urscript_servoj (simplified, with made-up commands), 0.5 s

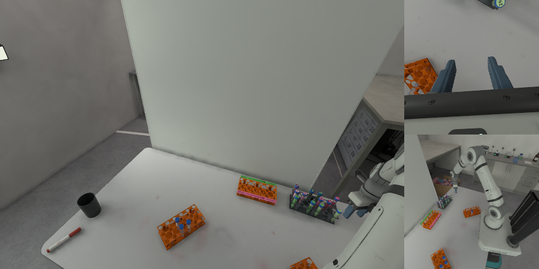R joints 40 39 98 0 44 -56, 493 -360 217, 0 0 -100, 28 -96 0, 49. Torso joints 574. Base. Camera 10 165 872, 81 14 -57, 18 -98 0
servoj([0.6928, 0.6768, 1.7023, -0.0013, 0.7619, -0.9764])
rq_move(142)
set_torso([0.574])
set_base([0.000, 0.000, 0.0000])

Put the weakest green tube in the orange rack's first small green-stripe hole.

servoj([0.6411, 0.9311, 1.3492, -0.0024, 0.8541, -1.1466])
rq_move(172)
